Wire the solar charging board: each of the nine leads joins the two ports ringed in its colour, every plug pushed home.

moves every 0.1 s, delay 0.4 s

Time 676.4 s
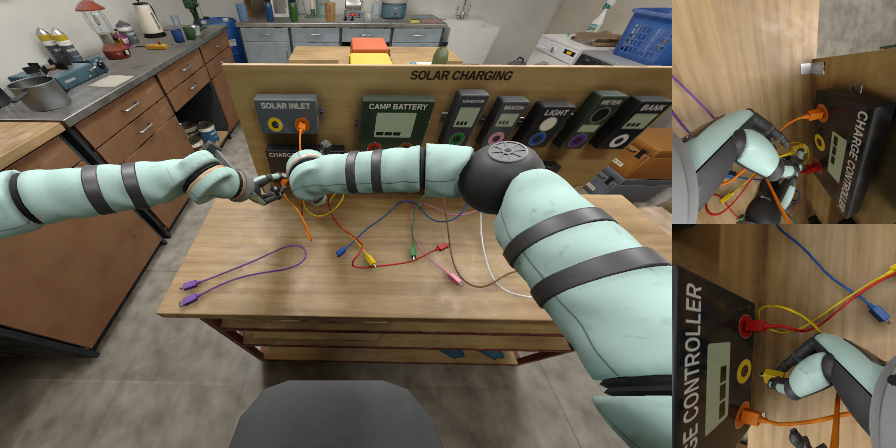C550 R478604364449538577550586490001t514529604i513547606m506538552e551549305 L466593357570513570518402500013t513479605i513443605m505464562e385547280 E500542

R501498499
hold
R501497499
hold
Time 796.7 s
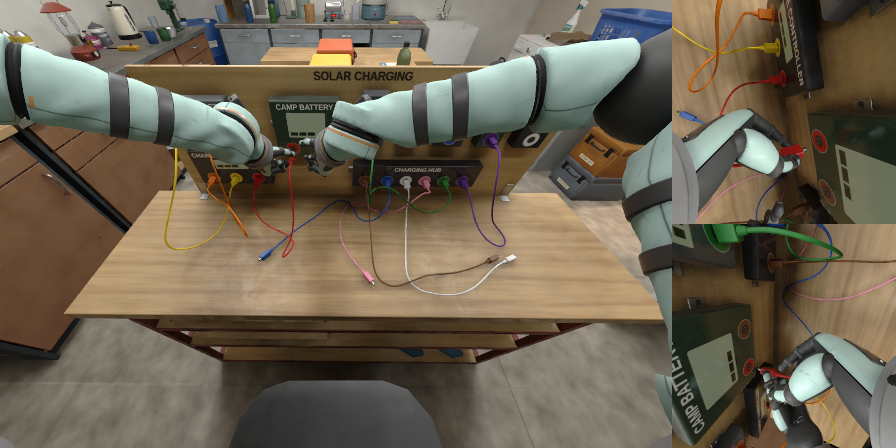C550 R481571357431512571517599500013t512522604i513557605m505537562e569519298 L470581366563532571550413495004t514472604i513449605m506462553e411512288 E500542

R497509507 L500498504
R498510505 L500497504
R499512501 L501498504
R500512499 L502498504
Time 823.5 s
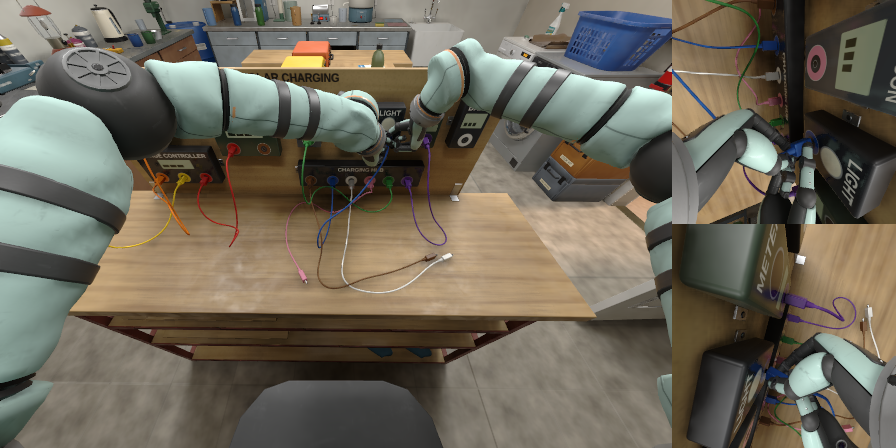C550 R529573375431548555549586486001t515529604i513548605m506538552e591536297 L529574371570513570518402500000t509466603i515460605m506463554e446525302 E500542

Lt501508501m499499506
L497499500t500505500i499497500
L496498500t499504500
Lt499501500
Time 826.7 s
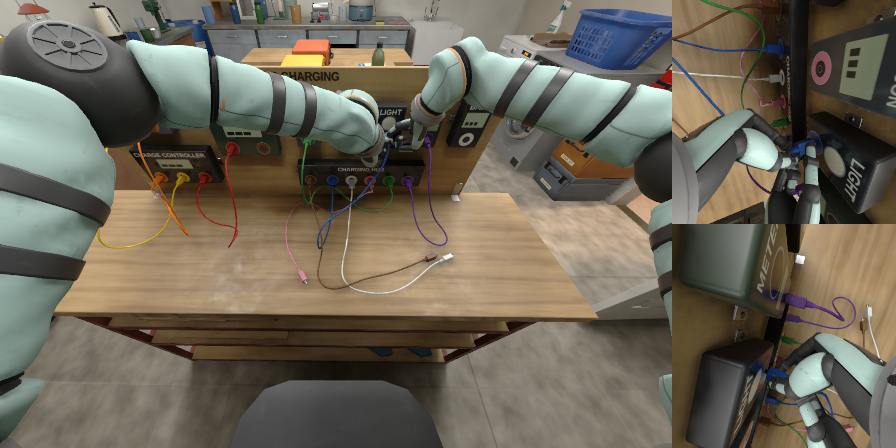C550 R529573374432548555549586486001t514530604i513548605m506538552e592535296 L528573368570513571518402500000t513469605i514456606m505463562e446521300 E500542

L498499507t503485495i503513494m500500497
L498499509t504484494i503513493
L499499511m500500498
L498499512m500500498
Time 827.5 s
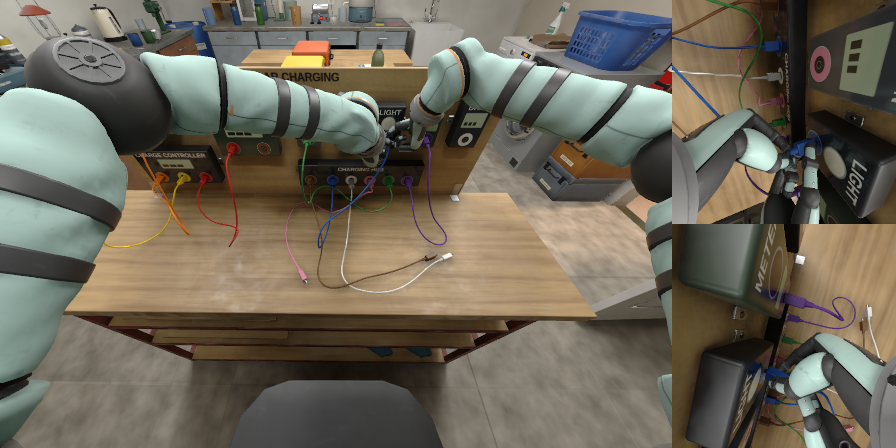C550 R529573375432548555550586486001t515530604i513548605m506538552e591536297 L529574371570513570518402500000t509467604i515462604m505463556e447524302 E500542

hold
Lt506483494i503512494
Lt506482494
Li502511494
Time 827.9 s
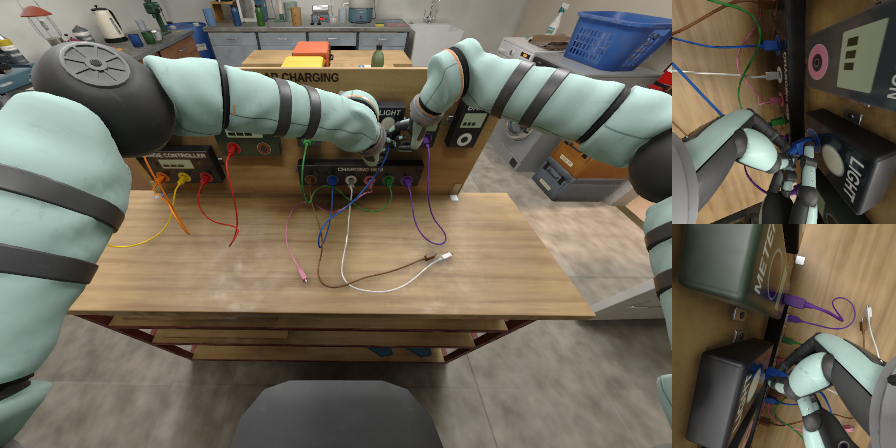C550 R529573375432548555550586486001t515530604i513548605m506538552e591536298 L530574371570513570518402500000t509467604i515464603m505462553e447524302 E500542

L496500510t506483494i502509495
L496501500t505493497i500499499m500501503
Rt501522490i504478488 L497501494t505506500i498485502m500500505
Ri505477488 L498499494t504512501i497479503m500501508
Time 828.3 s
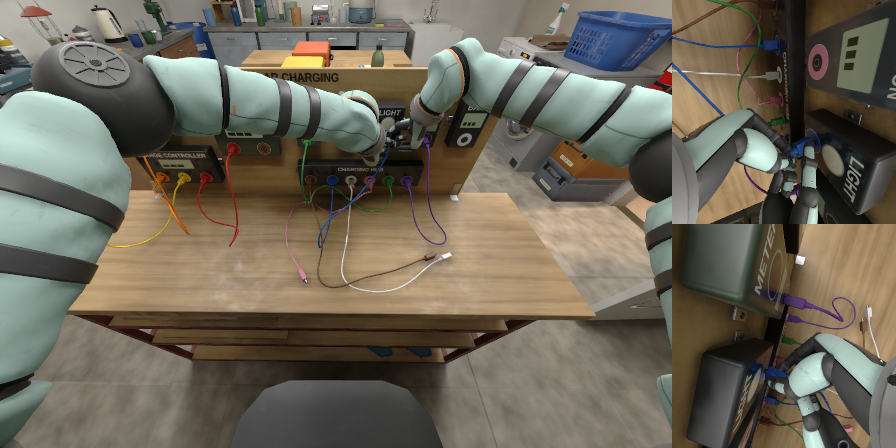C550 R529573375432548555549586487001t516530604i513548605m506538552e591536298 L530574371570512570518402499000t508467604i515465603m505462553e447524302 E500542

Rt504523489i505476487 Lt504513501i497479502m500500506
Rt506523490 Li499488501m500499504
Li500496500m500500504
R499498501 L497498499
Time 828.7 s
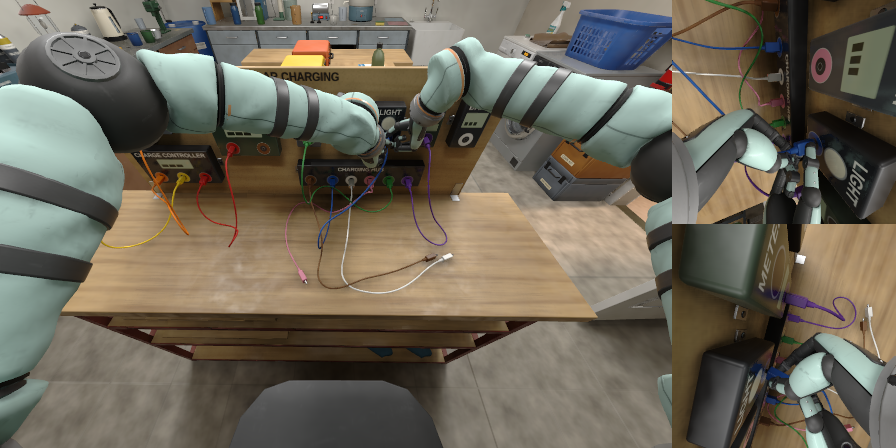C550 R529574374432549554549586486000t512530604i513549605m506538552e592536296 L529575368570513571518402500000t510468603i514458604m505462556e446522300 E500542

L496498499m500501503
hold
L500499499m500500499
Lt500499500
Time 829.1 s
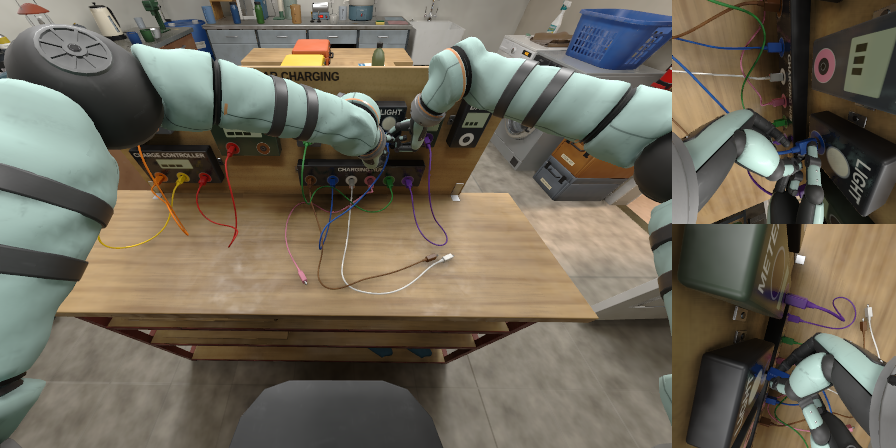C550 R529573374432548555549586486000t513530604i513549605m506538552e592535295 L529574368570513571518402500013t513478604i513442605m505463562e445521299 E500542

hold
hold
hold
hold
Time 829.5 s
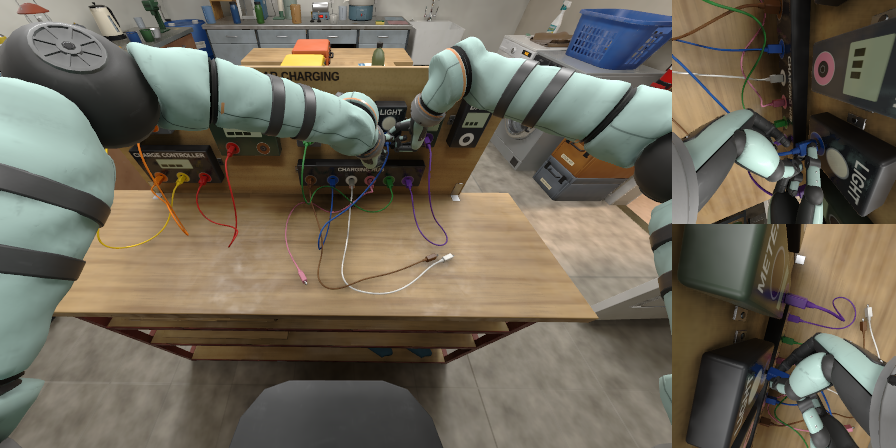C550 R529573374432548555550586486000t513530604i513549605m506538552e592535295 L529574367570513571518402500014t513479604i513443605m505463563e445521299 E500542

L499499500t500496500i500505500
L498499502
Lt500496500i500505500
Lt500496500i501505500
L499498499t500496500i501505500
Lt500496500i501505500
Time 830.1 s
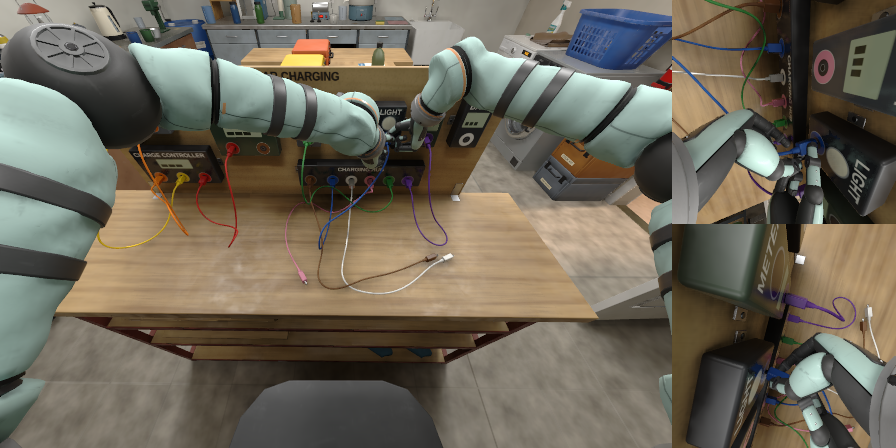C550 R529573374432548555550586486000t513530604i513549605m506538552e592535295 L529574368570513571518402500010t513477604i513445605m505463563e445521299 E500542

Lt499496500i500505500
Lt499496500i500505500
Lt499496500i500505499
Lt500501500i501506499
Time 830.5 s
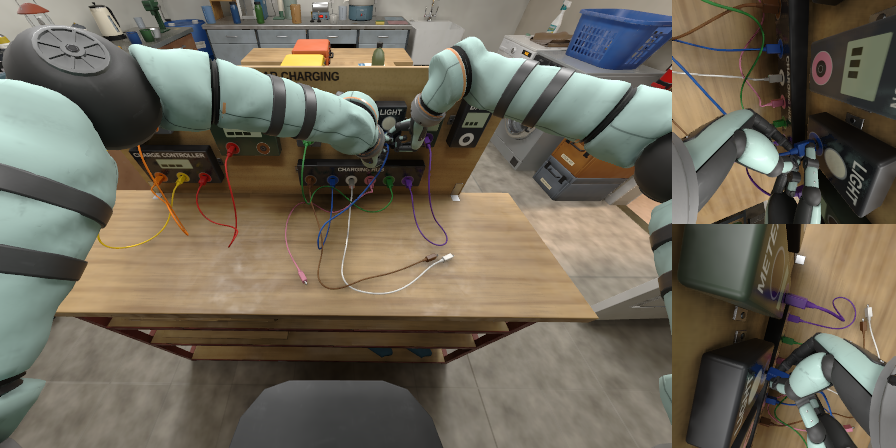C550 R529573374432548555549586486000t513530604i513549605m506538552e592535295 L528574368570513571518402500002t513471604i514451606m505463563e445521300 E500542

L500501500t501497499i501504499
L501502500t501492497i501508497m500500498
L500501502t501487496i502512495m500500497
L500500504t501485495i502512495
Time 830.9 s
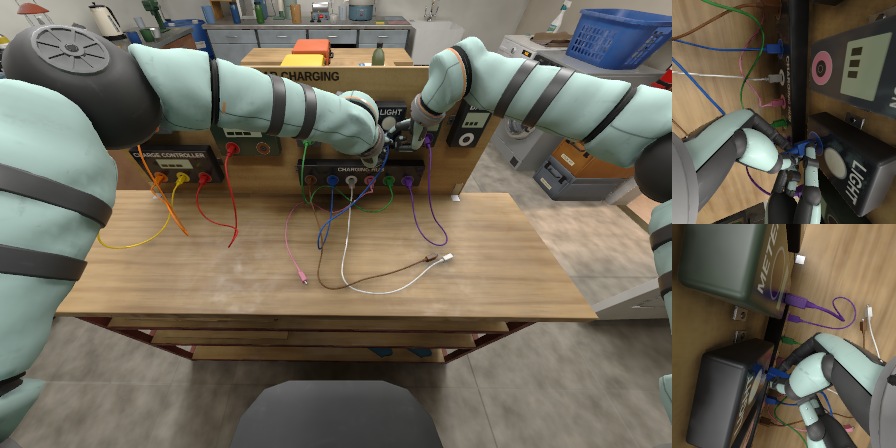C550 R529573374432548555549586486000t513530604i513549605m506538552e592535295 L528574368570513571518402500000t512469605i514455606m505463563e445521300 E500542

L499499505t502483495i502512495m500500497
L499498507t503482494i502513494m500500497
L498497509t503481493i501514493
L498497511t504481493i502514493m500500497
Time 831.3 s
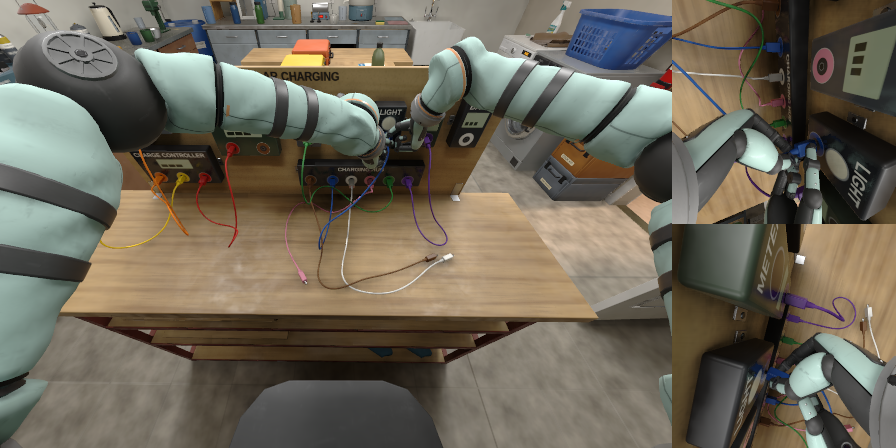C550 R529573374432548555549586486000t513530604i513549605m506538552e592535296 L529575369570513571518402500000t512469604i515460604m505463560e446522300 E500542

L498498513
L497498514t505483494m500500498
Lm500500498
hold
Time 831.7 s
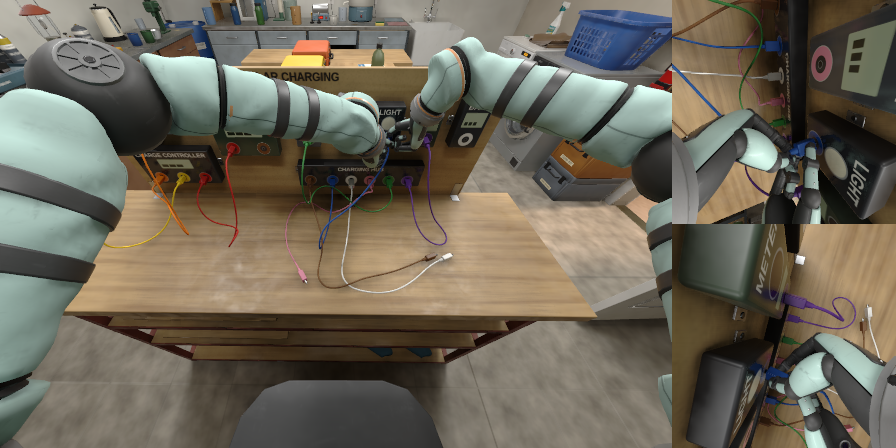C550 R529573375432548555550586486000t514530604i513548605m506538552e591536297 L529575370570513570518402500000t510466604i515461604m505463557e446523301 E500542

hold
L498500511m500499498
L499502511e506504501
L498502511
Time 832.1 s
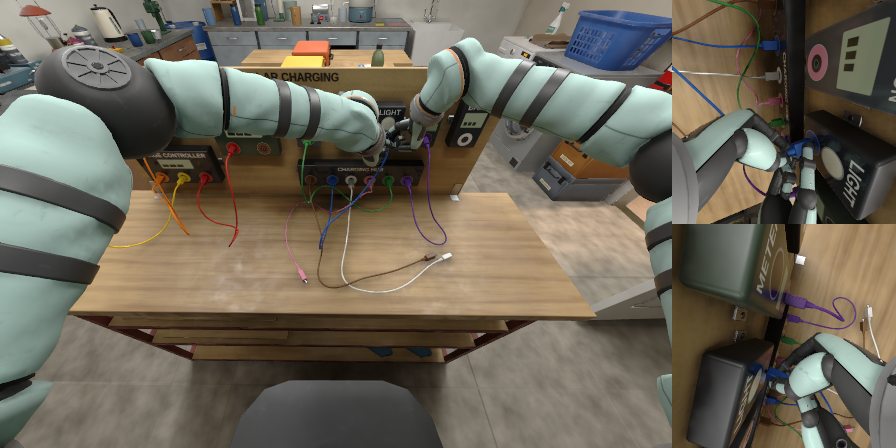C550 R529573375432548555550586486001t514530604i513548605m506538552e591536297 L529574371570513570518402500000t507463603i514460605m505463554e447525302 E500542

hold
L498500511
hold
hold
L499502512
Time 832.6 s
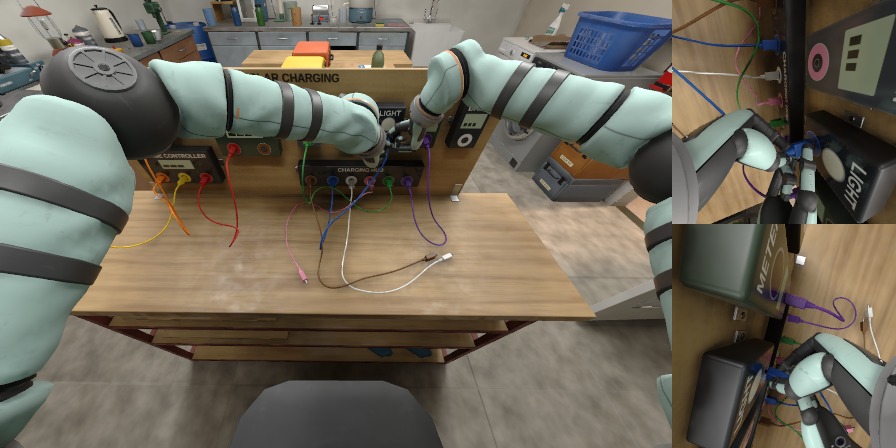C550 R529574375432548555550586487001t514530604i514548605m506538552e591536297 L530575372570513570518402500000t506463603i515461604m505462553e448525302 E500542

L501503512
hold
hold
L499498509
Rt507522490 L498498509
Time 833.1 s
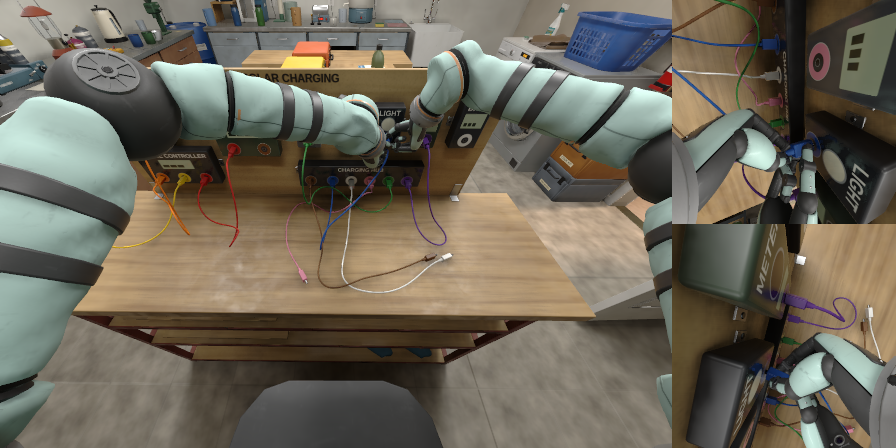C550 R529574376432548555550586487000t513531604i514549605m506538552e591536297 L530576372570513570518402500000t506463603i515462604m505462553e448526302 E500542

hold
hold
Le504502500
Le507499499
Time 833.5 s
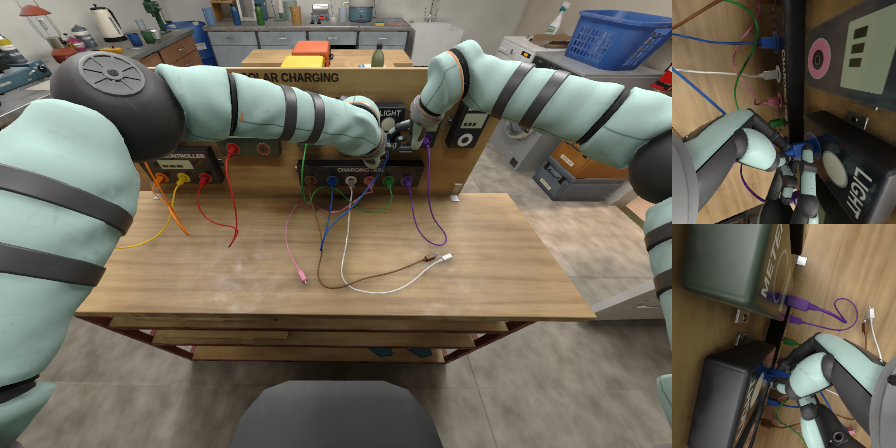C550 R529574375432548555550586487000t512531604i514549605m506538552e591536297 L530577372570513570518402500000t505462602i515462604m505462553e448526302 E500542

Rt507521491i504476488 Le509497497
Rt503510496i501488495 L497496504t509490497i502511495m500500501
R498498496t500499500i500499500 L494493496t508501500i500499499m500501504
Rt500499500i500501500 L494493493t507513502i498486501m500501506
Rt500499500i500502500 Lt506516502i498484501m500502507
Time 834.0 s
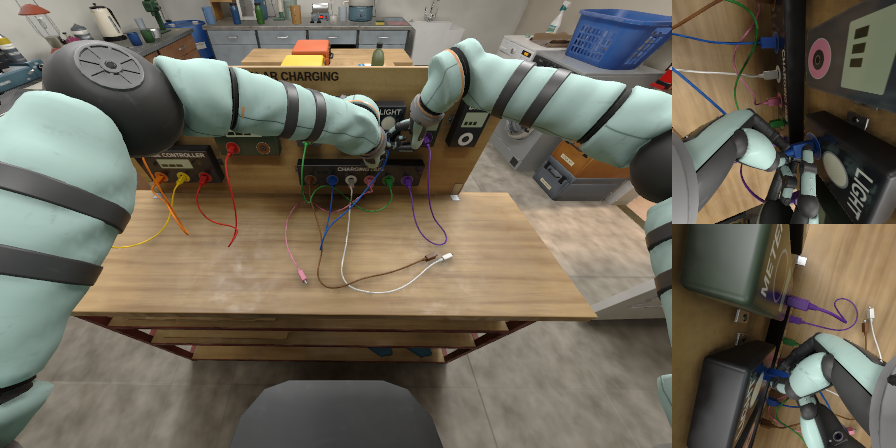C550 R529574375432548555550586487000t513531604i514549605m506538552e591536297 L530577372570513570518402500000t505462602i515461604m505462553e449524301 E500542

R502493493t500499500i500503500 L492495496t507517502i498485501m500501507
R509487488t500497500i500503500 L487497498t505513500m500501503
R516480480t500495500i500504500m500499504 L481493491t504509500m500500502
R520474471t500496500i500503499m500499505 L475486476t503504500i500499500m500499501
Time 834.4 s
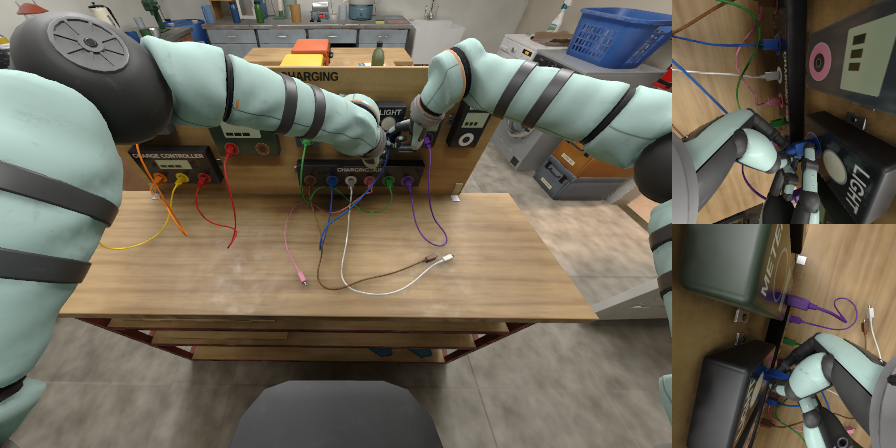C550 R529574373432548555550586486004t512528604i514551605m506538552e592535294 L529575369570513571518402500000t510470604i513452605m505463558e449519297 E500542

R521472465501500499500i499502500m500500506 L475485469504504502500t500498500
R524472462502501498500t500499500m500500505 L477490473510508507500t498496500
R528474464503502496500m499500505 L479496478514511509500t498495500
R533478467506502494500m499500502 L480499481515512509500
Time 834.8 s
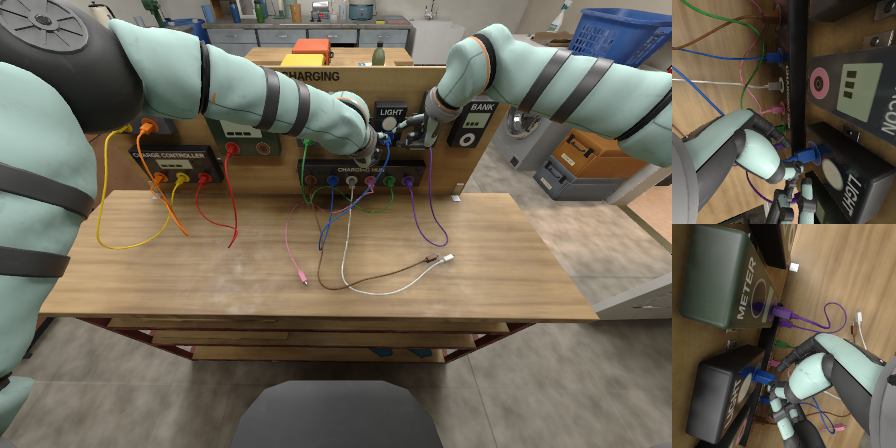C550 R536566366432548555549586486009t513524604i514555605m506537555e600531288 L522572365570512571518402500017t515483604i512443606m505464562e442513295 E500542

R535481469508503493500m500500502 L480501482516512509500
R536481469509503493500 L480502483517512508500
R536481468508503492500 L478504483516512507500
R535481469508503492500m500500501 L477505482516513506500
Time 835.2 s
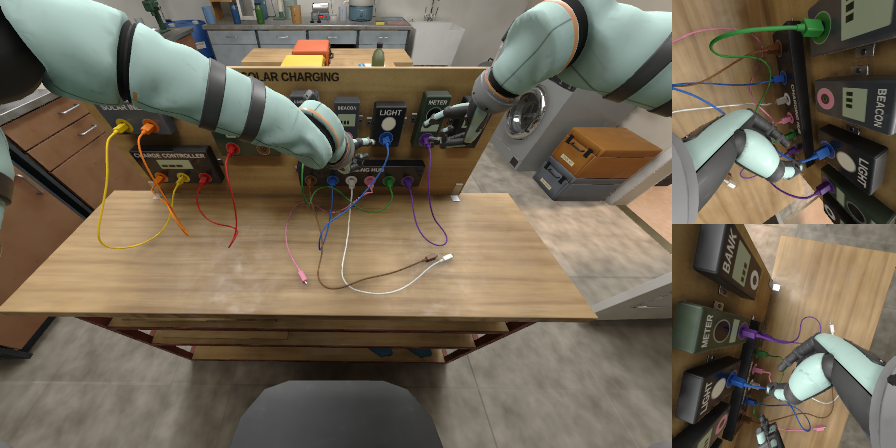C550 R547557353435548559553584489011t513523604i513556605m505537560e610527279 L514570356577509563526405481013t513479604i513443606m506463562e433509293 E500542

R524486478506502495500 L476506482517513505500
R510494490 L475507482517513504500
R501498498500501499500 L475510483516514503500
L474514484516514502500
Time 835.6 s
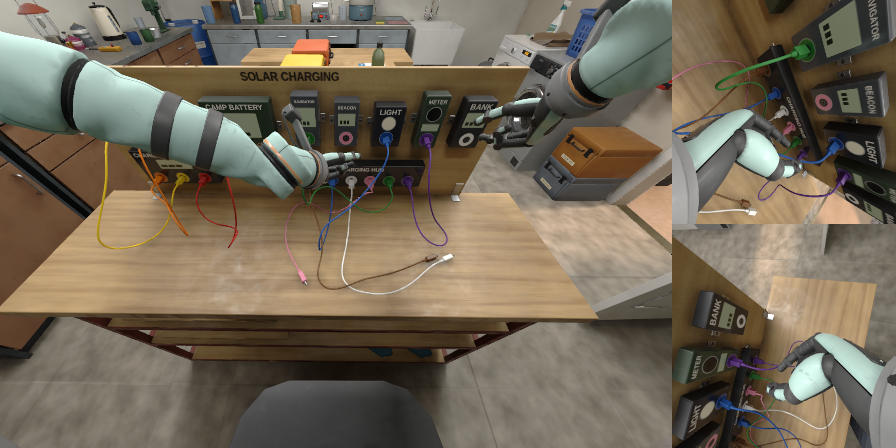C550 R563549340443546568561579498011t513523604i513556605m506537561e621524260 L505572348587505550531417454012t513478604i513443606m506463563e419513292 E500542

L475516484516515501500
L477518484516516501500
L478521485516516501500
L480524487516516502500
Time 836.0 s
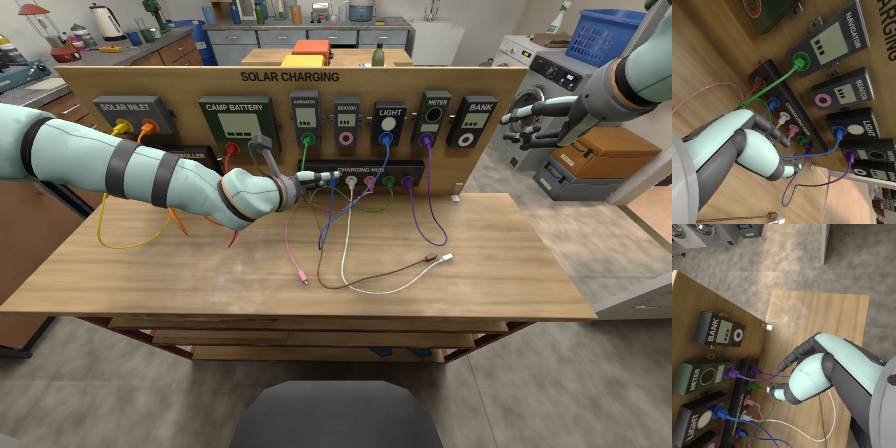C550 R568547337446545571564577500011t513523604i513556605m505537562e624523252 L495576341595500532524434429012t513478604i513443606m506463563e402524290 E500542

L482523490515515503500
L486519492513513503500e484537483
L488516493511511504500e490530486
L488516493512511505500e495513493
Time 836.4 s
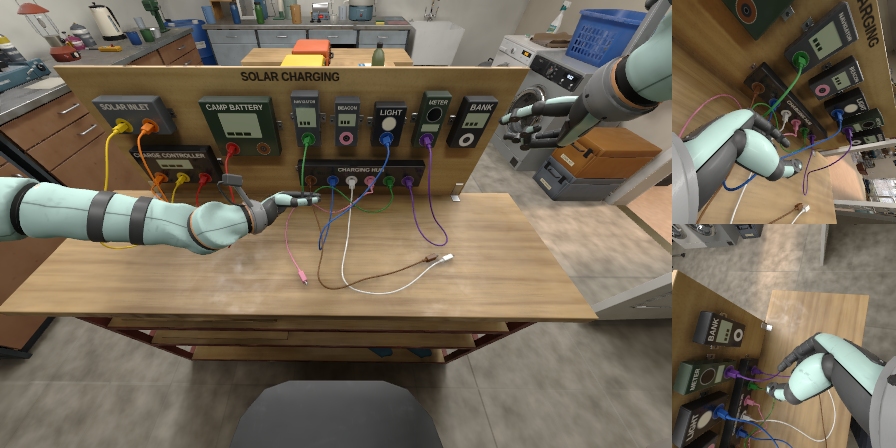C550 R568547336446545571564577500011t513523604i513556605m505537562e624523252 L486585333600498509507453412012t513478604i513443606m506463563e387541283 E500542

L488517493513513506500e502493503
L489517491513515508500
L489516491513516509500
L490515492513516510500
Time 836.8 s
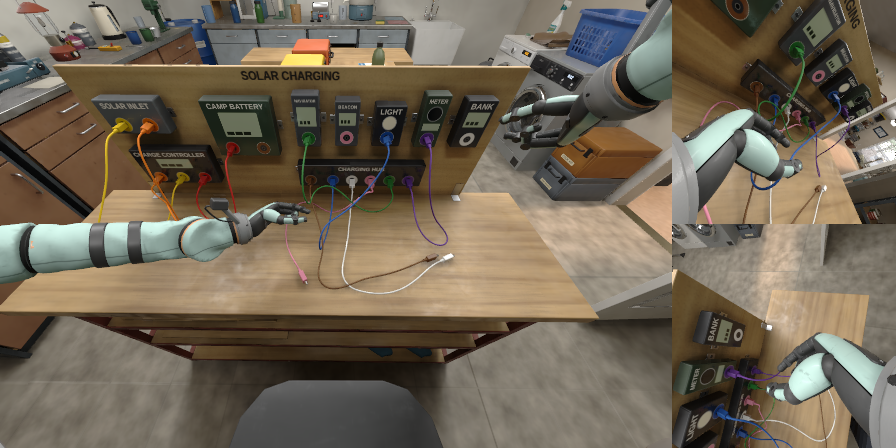C550 R568547336446545571564577499011t513523604i513556605m505537562e624523252 L479595330599505489491472404012t513478604i513443606m506463563e379557274 E500542

L491514493513515511500
L491512494512515511500
L491511494511515512500
L493509494511515512500
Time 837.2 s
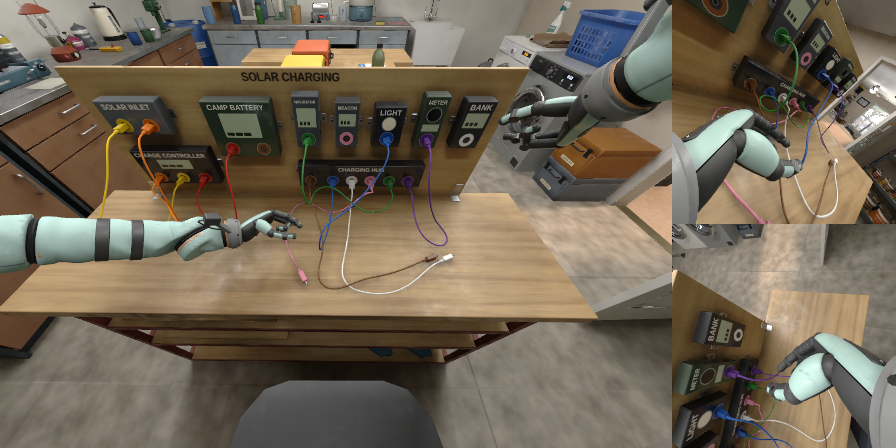C550 R568547337446545571564577499011t513523604i513556605m505537562e624523252 L473604326593522469471488405012t513478604i513443606m506463563e382550278 E500542

L495507496511515512500
L496505496510515512500
L497504497510515512500
L498503497507511509500
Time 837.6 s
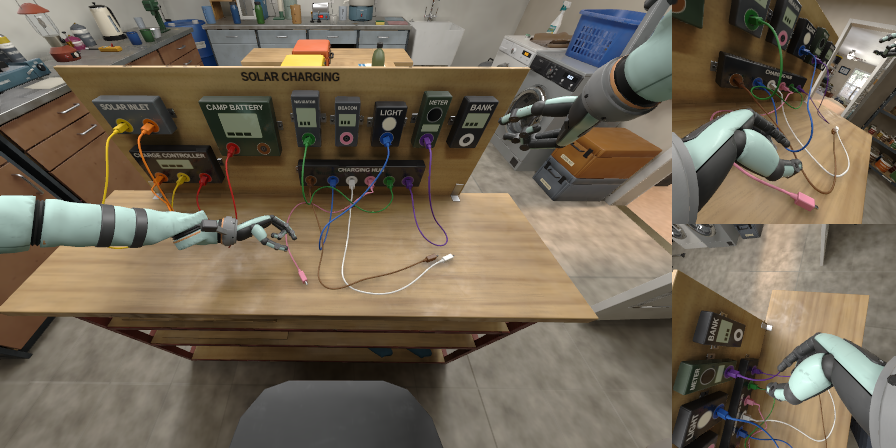C550 R568547336446545571564577499011t513523604i513556605m505537562e624523252 L470609323581541457454497411012t513478604i513443606m506463563e385546281 E500542

L498501498
hold
hold
hold
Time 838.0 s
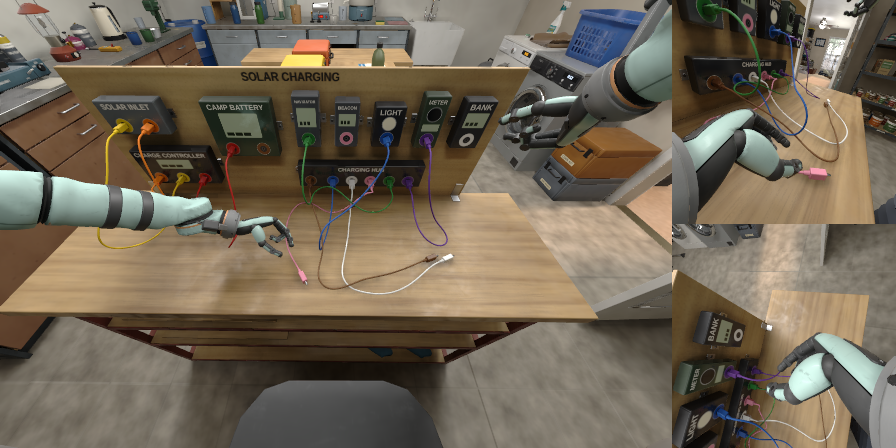C550 R568547336446545571564577499011t513523604i513556605m505537562e624523252 L467613322561560449436500423012t513478604i513443606m506463563e390540285 E500542

hold
L501499499501500500500
hold
hold
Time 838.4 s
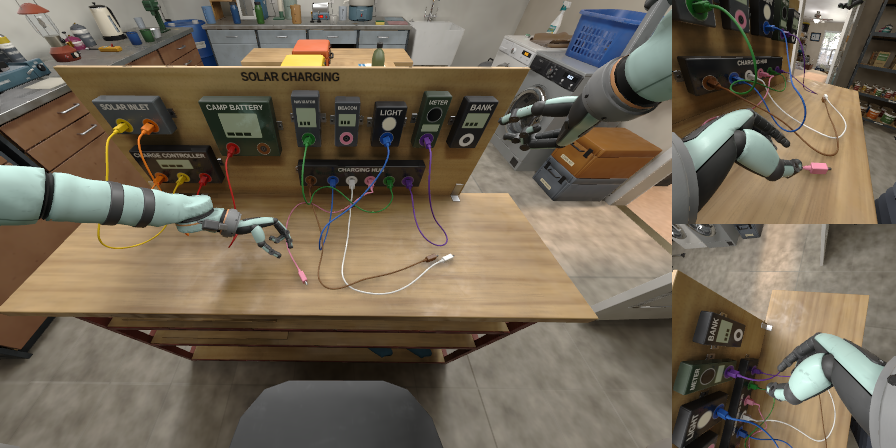C550 R568547336446545571564577499011t513523604i513556605m505537562e624523252 L467614322559562448435499424012t513478604i513443606m506463563e391539286 E500542

R500499499
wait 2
R500498499 L511509488
L522519478500499500500e507513508
L522521478e507515508
L517519483
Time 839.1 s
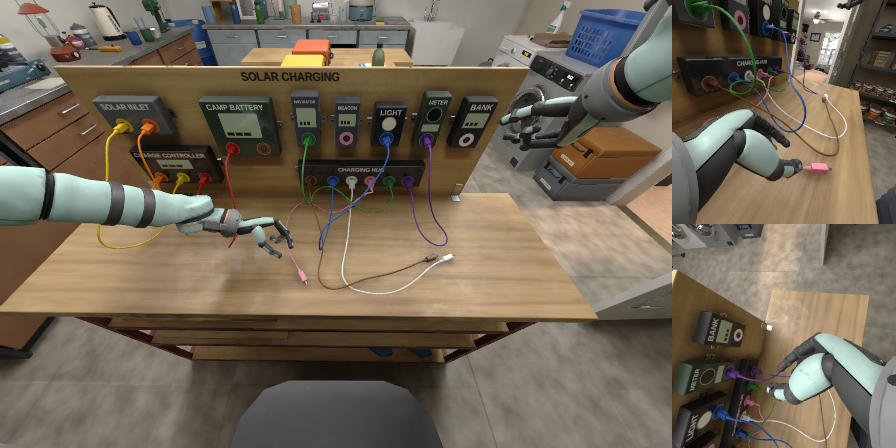C550 R568547337446545571564577499011t513523604i513556605m505537562e624523252 L467614322559562449435500424012t513478604i513443606m506463563e391539286 E500542

L511517489
L506514493
L502507496
L500501498
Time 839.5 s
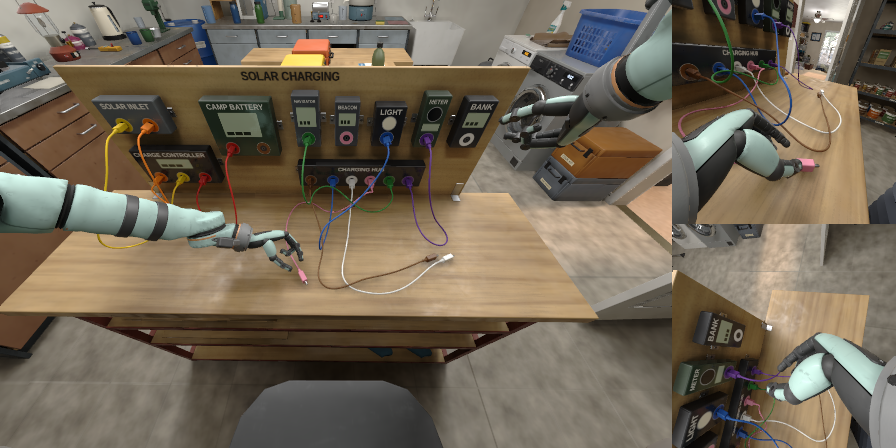C550 R568547337446545571564577499011t513523604i513556605m505537562e624523252 L474620315560562449435500424012t513478604i513443606m506463563e393543288 E500542

hold
hold
Lt500498500i500504500
Lt500496500i500506500
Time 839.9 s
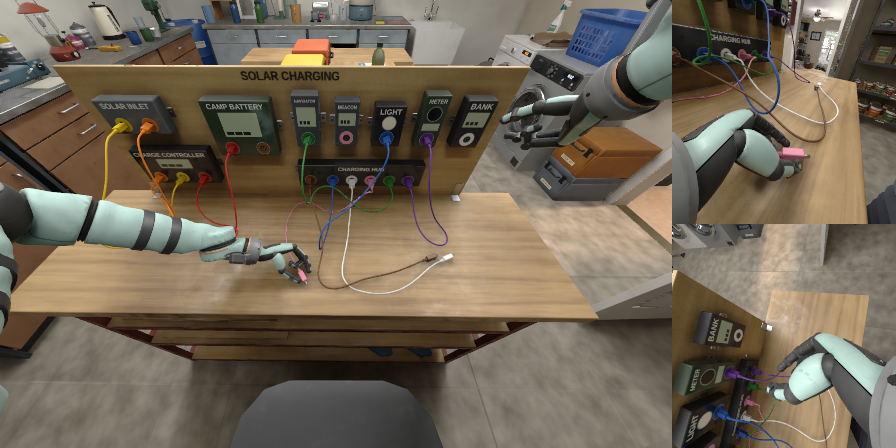C550 R568547336446545571564577499011t513523604i513556605m505537562e624523252 L478626312560562449435500424012t513478604i513443606m506463563e393549289 E500542

hold
Lt500496500i501507500
Lt500496500i501506500
Lt500496500i501506500
Lt500497499i501506498
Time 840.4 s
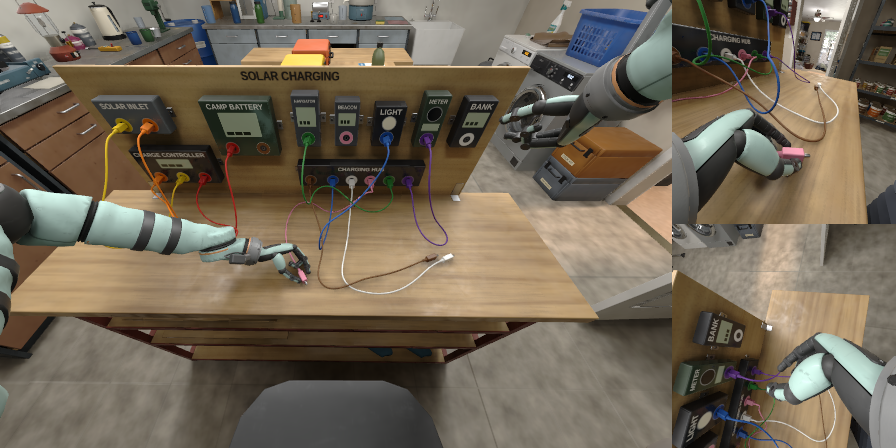C550 R568547337446545571564577499011t513523604i513556605m505537562e624523252 L478627312560562449435500424007t513475604i513447606m505463563e393549289 E500542

Lt501487495i502515493m500500498
Lt502477490i504523488m500500497
Lt503473488i505524487
L499497500t502481493i503516493m500500497
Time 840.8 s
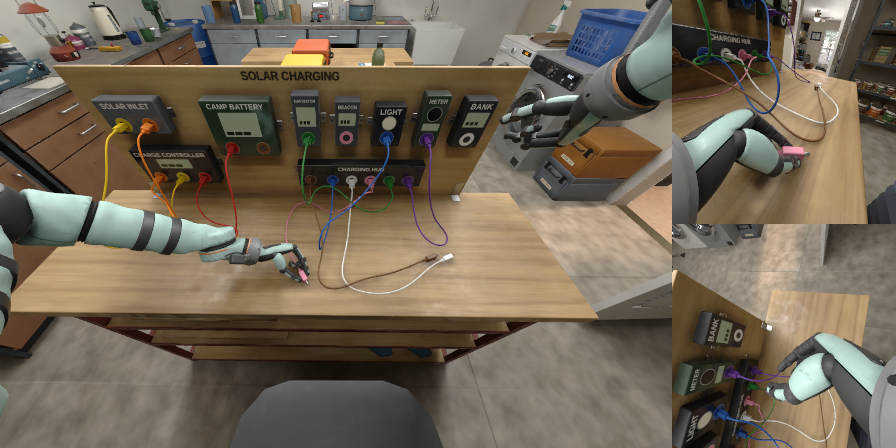C550 R568547337446545571564577499011t513523604i513556605m505537562e624523252 L478627312560562449435500424004t513474605i513451606m505463563e393549289 E500542

L495491504t501489496i501509496m500500497
L489485508501500501500
L483479513505500506500m500500497
L480474516510500512500t501489497i502511496
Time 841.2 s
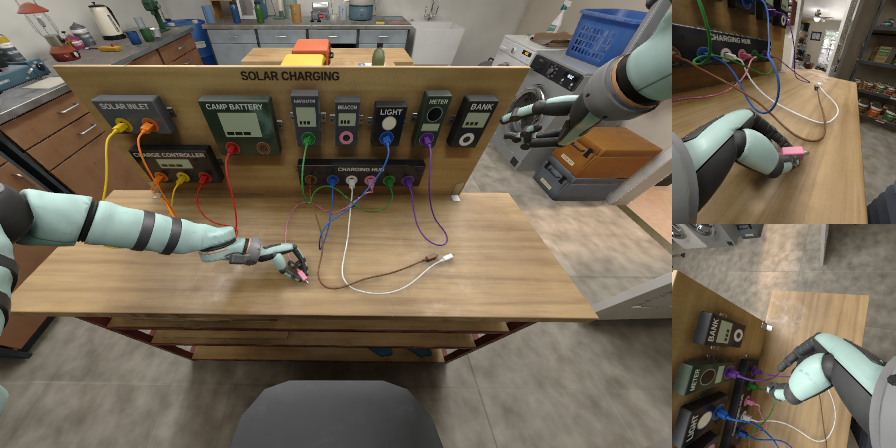C550 R568547337446545571564577499011t513523604i513556605m505537562e624523252 L478626312560562449435500424001t513472604i514454605m506463560e393549289 E500542

Re500500501 L482466514514500516500t501488496i502512495m500500497e509445493
L486458511516500518500t502485495i503515494
L491454508516500519500t502482494i503517493m500500498
L494456504515501518500t502480492i503519491m500499498e527437483
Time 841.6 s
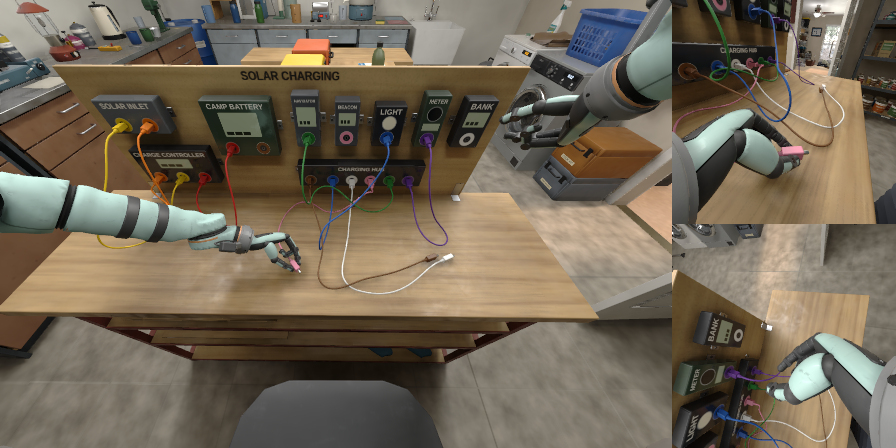C550 R568547336446545571564577499011t513523604i513556605m505537562e624523252 L472620317556568453435500424002t513472604i513453605m506463557e393542288 E500542

L496472502509500512500t503478491i502522489
L498489500503500505500t504476489i503524487
Lt504479491i502521489
Lt503486495i501514494m500500499
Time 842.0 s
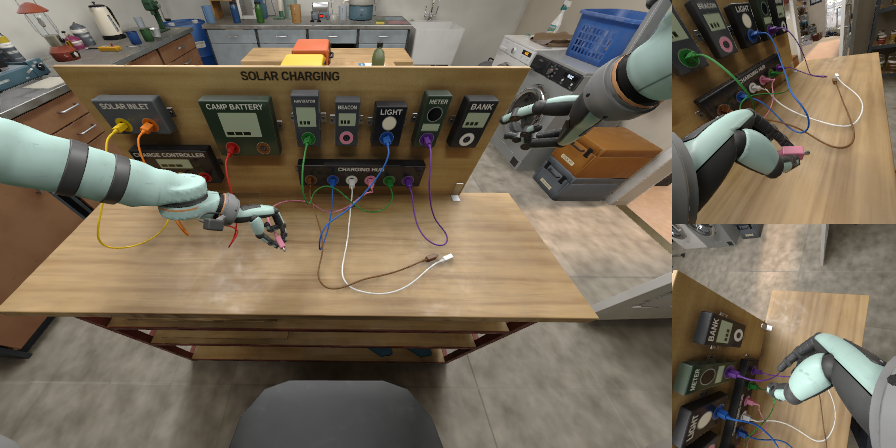C550 R568547336446545571564577499011t513523604i513556605m505537562e624523252 L466603322535589471435501424001t513472604i516453605m506463554e397517282 E500542

Lt503490497i502510496
Rt500499500i500501500 L503496501498495498500
L508490506494484493500
L511487509491476489500
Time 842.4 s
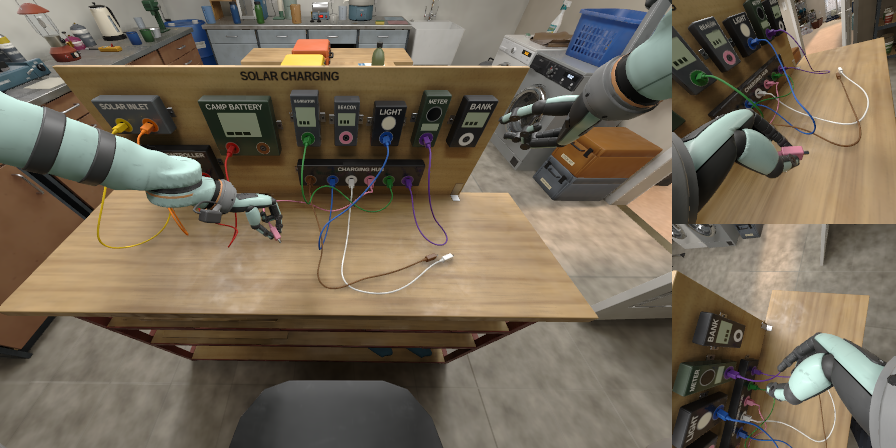C550 R568547337446545571564577499011t513523604i513556605m505537562e624523252 L465599323528593476435500424001t513472604i514453605m506462553e402506279 E500542

Rt500499500 L512486510490474488500t501486495i501513495
L512486511490474488500t501483494i502515494m500500501
L512486511491473488500t502481493i503518492
L512486510491473488500t502479491i504520490
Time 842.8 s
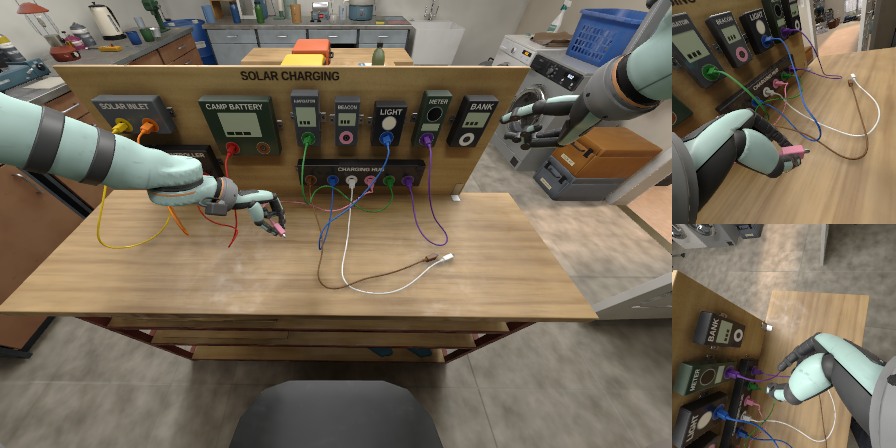C550 R568547336446545571564577499012t513522604i513557605m505537562e624523252 L468595326541588476452498412003t514473604i515453605m506462552e401507279 E500542

L512485509491473488500t503477490i503523488
L513486509490474488500t503476489i505524488e493520506
L513486510490474488500e499514508
L514486509491473488500e505509510
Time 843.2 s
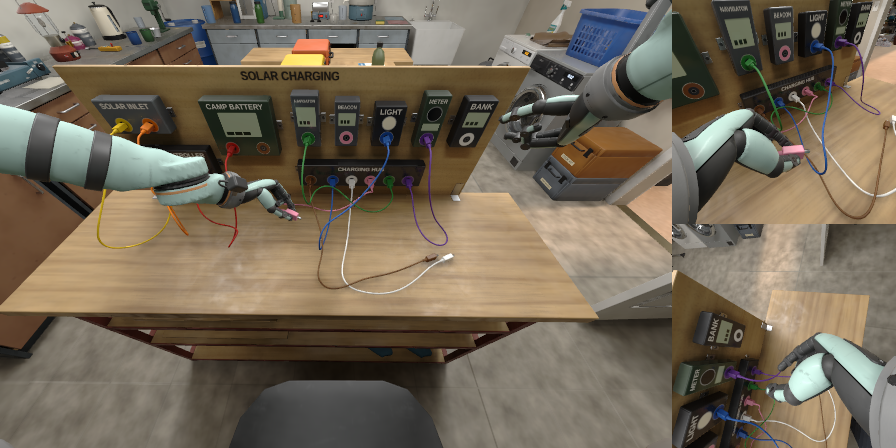C550 R568547337446545571564577499013t513522604i513557605m505537562e624523252 L474590331562577483485491402002t514472604i514453605m506462553e397511278 E500542

L514485509491473488500e510507512
L514485509491473488500e513504513
L514486509490473488500e518500514
L515486509490474488500
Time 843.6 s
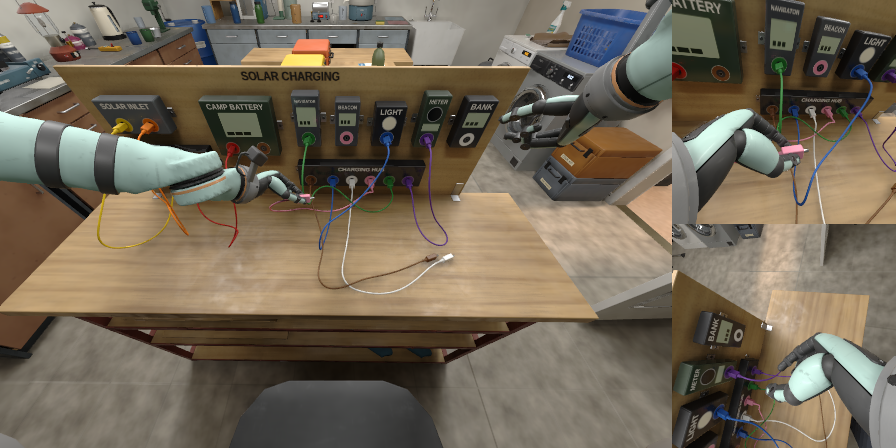C550 R568547337446545571564577499013t513522604i513557605m505537562e624523252 L481583337579561504526473407001t514471604i513453605m506462553e394520281 E500542

L515485509491474488500
R491501502500500502500 L515486509491473489500
R474507510500500507500 L515485509490473489500
R461512516500500511500 L515485509490473488500
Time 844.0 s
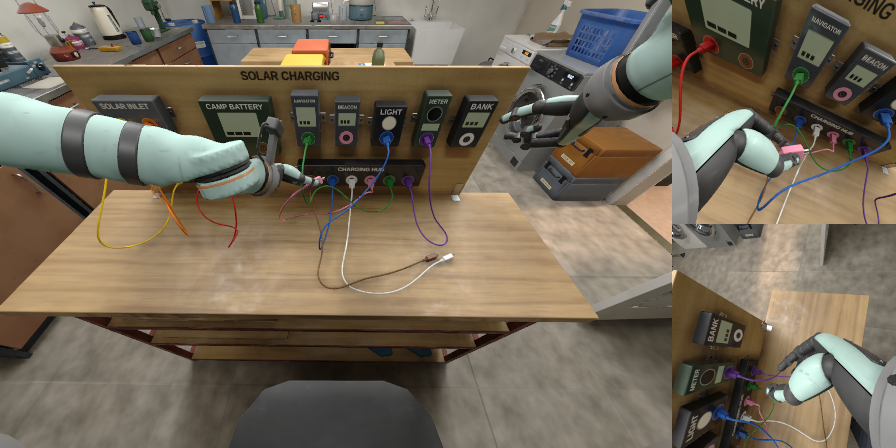C550 R568547337446545571564577499013t513522604i513557605m505537562e624523252 L488577342582548529553453430001t514471604i513453605m506462553e400520287 E500542

R456514517501500513500e487504531 L515485509490474488500
R455514517501500513500 L516485509490474488500t501477490i505525487
R455512516501499513500 L516484509491473489500
R456512515501499513500 L515486509491473489500
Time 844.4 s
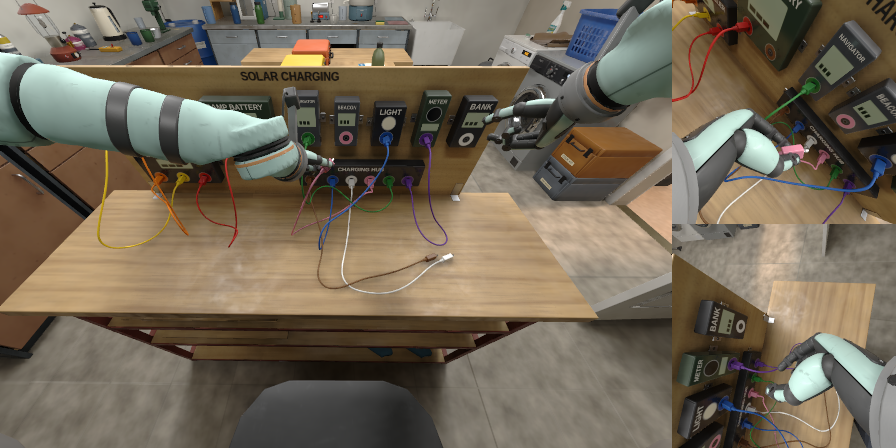C550 R559550341442540571556583499013t513522604i513557605m505537562e621524260 L494571348573541555565434463001t514471604i513453605m506462553e412518293 E500542

R457513516500500513500 L514490509491474488500
R456513516500500512500 L512499513492478490500
R456513516501500512500 L507516522496487494500t501483493i503519491m500500499
R461512514501500511500 L504524525499495498500t500491497i502512495
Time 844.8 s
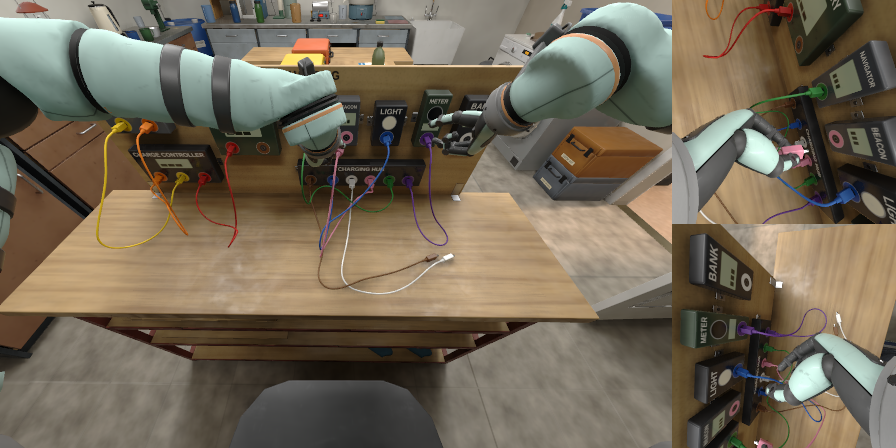C550 R539556348435528571540592500013t513522604i513557605m505537562e615528273 L501565353553540575559420500001t514471604i514453605m506462553e426517296 E500542

R471509511501500509500 L501520522t501488496i502514494
R481504506501500507500 L499513515t502485495i502517493
R489501502 L499507507t503482493i503519491
R494500499 L499502502t502488496i502512495
